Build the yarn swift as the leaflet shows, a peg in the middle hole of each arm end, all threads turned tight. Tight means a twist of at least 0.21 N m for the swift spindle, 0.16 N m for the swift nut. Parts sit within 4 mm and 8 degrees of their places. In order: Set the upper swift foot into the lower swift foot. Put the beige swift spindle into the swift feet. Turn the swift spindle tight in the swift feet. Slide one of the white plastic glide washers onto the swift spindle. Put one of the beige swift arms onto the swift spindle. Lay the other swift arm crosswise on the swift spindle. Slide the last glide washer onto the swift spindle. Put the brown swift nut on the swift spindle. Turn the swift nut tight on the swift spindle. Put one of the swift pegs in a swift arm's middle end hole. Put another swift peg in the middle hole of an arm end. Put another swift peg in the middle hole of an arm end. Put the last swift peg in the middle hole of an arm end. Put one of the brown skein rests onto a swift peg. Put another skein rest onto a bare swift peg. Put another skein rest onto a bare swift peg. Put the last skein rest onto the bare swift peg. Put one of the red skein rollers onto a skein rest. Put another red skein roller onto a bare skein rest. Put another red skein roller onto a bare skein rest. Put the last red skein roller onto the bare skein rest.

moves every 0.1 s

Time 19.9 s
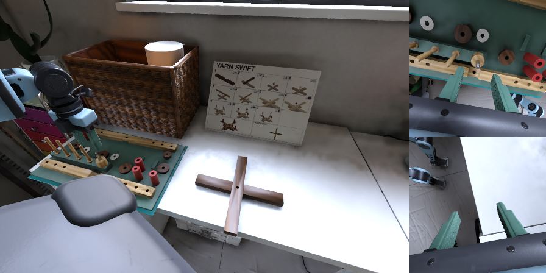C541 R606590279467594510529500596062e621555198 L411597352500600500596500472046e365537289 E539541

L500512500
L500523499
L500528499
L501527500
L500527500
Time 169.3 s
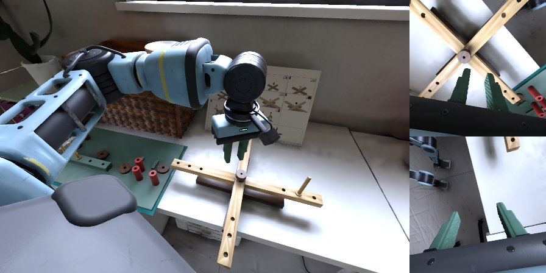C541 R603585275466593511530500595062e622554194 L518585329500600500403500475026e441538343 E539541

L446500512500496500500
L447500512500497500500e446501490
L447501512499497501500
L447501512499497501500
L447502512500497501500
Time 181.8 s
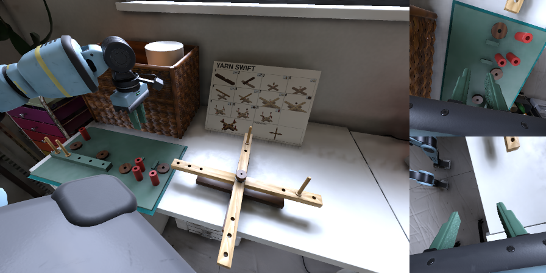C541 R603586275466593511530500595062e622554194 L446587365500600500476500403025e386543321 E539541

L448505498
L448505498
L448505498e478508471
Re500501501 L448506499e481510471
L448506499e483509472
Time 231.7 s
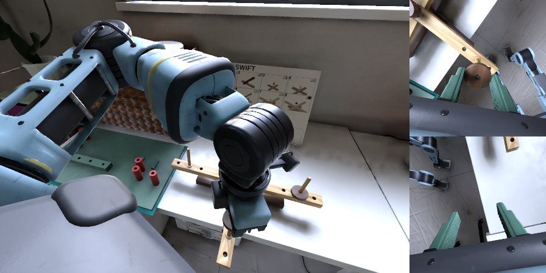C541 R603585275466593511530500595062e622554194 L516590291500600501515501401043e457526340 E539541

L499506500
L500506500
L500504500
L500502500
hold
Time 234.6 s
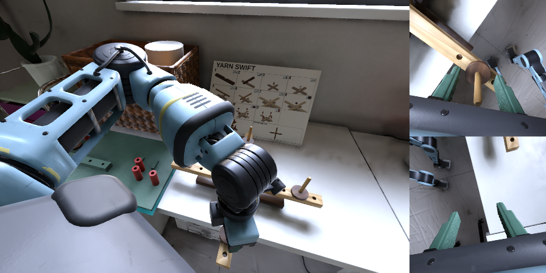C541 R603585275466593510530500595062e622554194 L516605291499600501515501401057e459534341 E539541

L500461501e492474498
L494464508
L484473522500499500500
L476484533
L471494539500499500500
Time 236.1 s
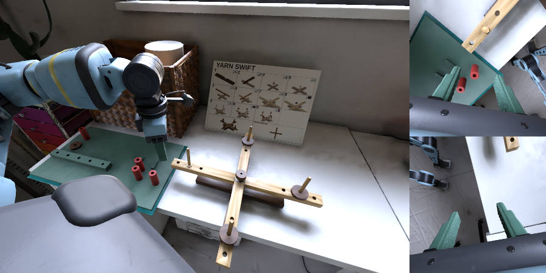C541 R603585275466593511530500595062e622554194 L470589341500600500520500402057e393540327 E539541

L458505530501499501500
L457505530501498501500
L456506528
L455507526500499501500
L455507525500498500500
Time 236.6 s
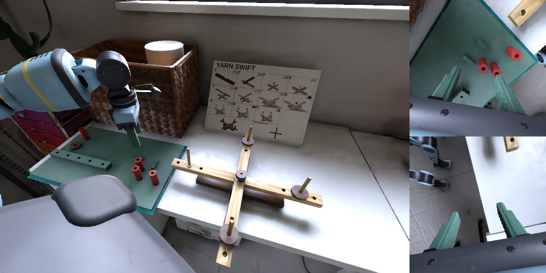C541 R603585275466593511530500595062e622554194 L446592356500600500521500402057e380545315 E539541

L454507524
L453507522501499501500e488508482
L453508520501499501500e490508485
L453509519e491507486
L452510517500498500500e492505487
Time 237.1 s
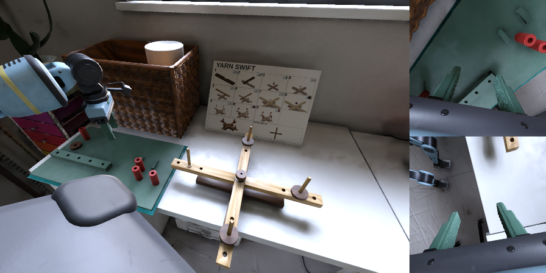C541 R603585275466593511530500595062e622554194 L420597368500600500524500403057e373549306 E539541

L451510516e493505488
L451509515501499501500
L450510513501499501500
L451510512500499501500
L450510511
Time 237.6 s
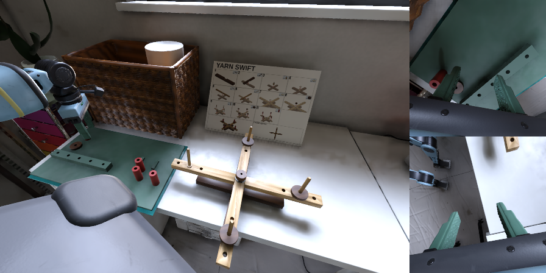C541 R603586275466593511530500595062e622554194 L392603376500600500526500403057e370551301 E539541

L449511510500499500500e500503499
L453510507
L461508505501499501500
L474505504
L489502502
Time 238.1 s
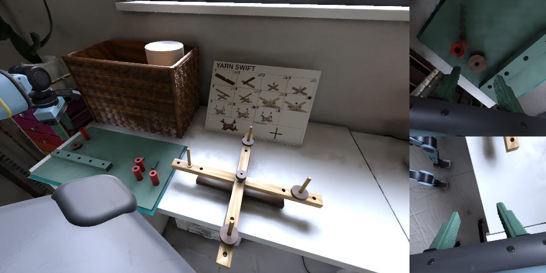C541 R603586275466593511530500595062e622554194 L370608379500600500527500404057e371551301 E539541

hold
hold
L500513500
L501525499
L501530499
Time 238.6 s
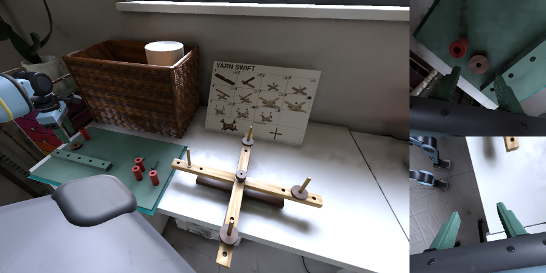C541 R603586275466593510530500595062e622554194 L369613379500600500527500404057e371551302 E539541

L501529499
L500523499500500499500
L500515500
L500508500
hold
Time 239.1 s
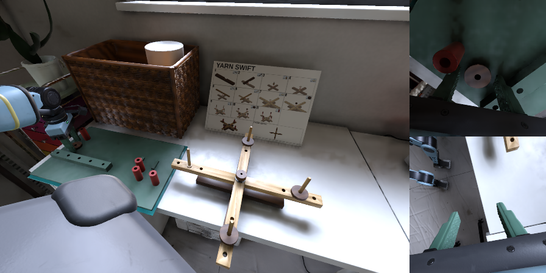C541 R603586275466593510530500595062e622554194 L370624379500600500527500404057e372551303 E539541

hold
hold
L500500500500500500460
L500500500500500500460
L500500500500500500460
L500500500500500500460
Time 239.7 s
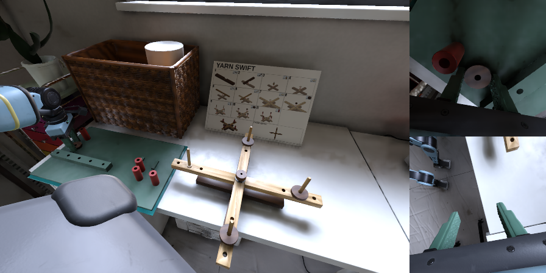C541 R603586275466593510530500595062e622554194 L370624379500600500527500404043e372551303 E539541

L500497500500500500490
L500484500500500500490e498504497
L500470500500500500490
L503460500
L509457498500499501500
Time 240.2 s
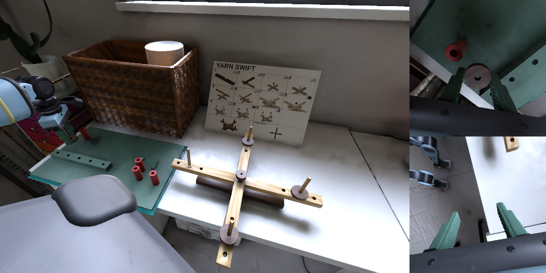C541 R603586275466593510530500595062e622554194 L370612379501600501527500404043e370551301 E539541

L525467494499496501500
L543478490499494500490
L552484488500494500490e499503498
L553487487500494499490e500504499
L553487487499494499500e502501503
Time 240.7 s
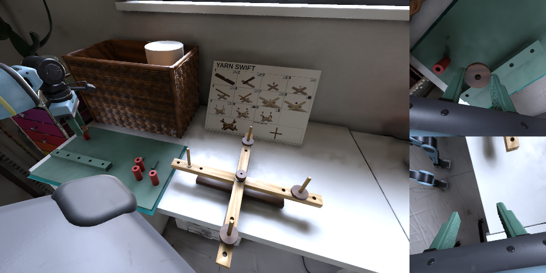C541 R603585275466593510530500595062e622554194 L392599374500600501537501407040e369551299 E539541

L553487487499493499500
L554488487499493499500
L554488487499494499500
L554489487500494499500
L554490487500494500500
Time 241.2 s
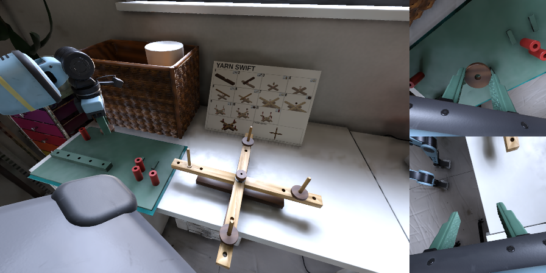C541 R603586275466593510530500595062e622554194 L421592367500600501548501412040e373548306 E539541

L554491486499494500500
L553491487499493499500
L553493487500493499500
L554494487500494499500
L554495487499494499500
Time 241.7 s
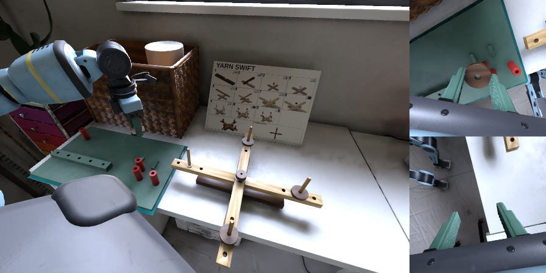C541 R603586275466593510530500595062e622554194 L450588360500600500558500419040e384543319 E539541

Re500501500 L554496487499493499500e532487527
L553498487500493500500e535485526
L553497488500493500500
L553499487499494499500
L552499487500494499500
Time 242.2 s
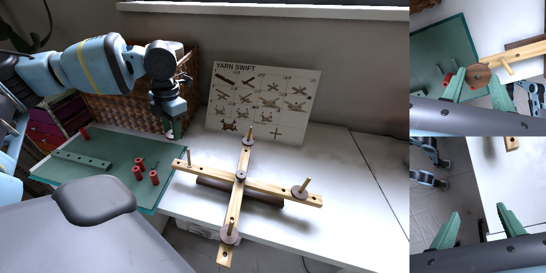C541 R603586275466593510530500595062e622554194 L480586352500600500568500427040e405536334 E539541

L546499489500495500500e539490516
L536499491500497499500e533491511
L520500495
hold
L500500500500500500500
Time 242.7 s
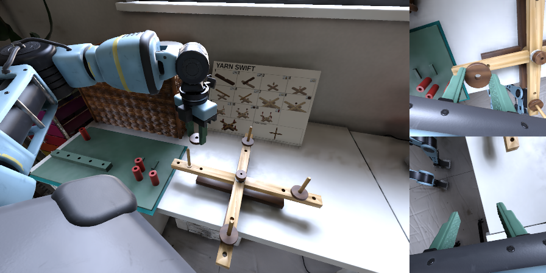C541 R603586275466593510530500595062e622555194 L496586348500600500572500430040e418533339 E539541

hold
L499500500
L495502497
L491504493
L490505491
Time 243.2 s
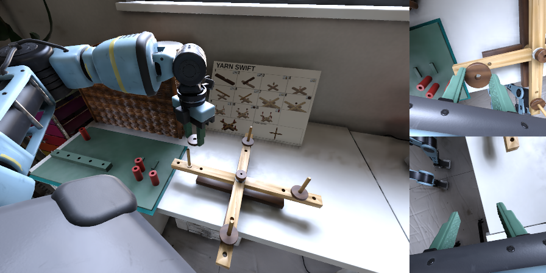C541 R603586275466593510530500595062e622555194 L494587347500600500572500430040e416534338 E539541

L490505491
L491504491
L491504491
L495505495
L498506499
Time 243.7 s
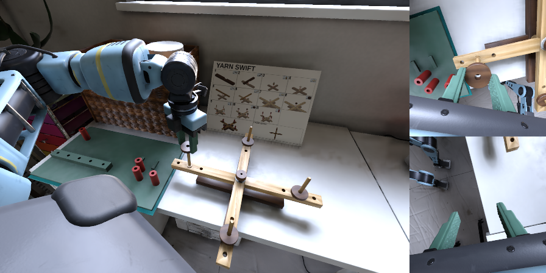C541 R603586275466593511530500595062e622555194 L489590343500600500572500430040e411536337 E539541

L500507500
L500507500
hold
hold
hold
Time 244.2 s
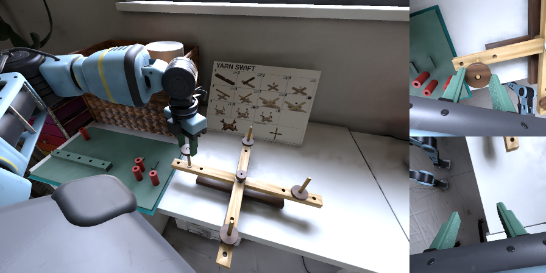C541 R603586275466593510530500595062e622555194 L489592343500600500572500430040e411537337 E539541

L500509500
L500519500
L500522500
L500521499e500504501
L500521499e501502501
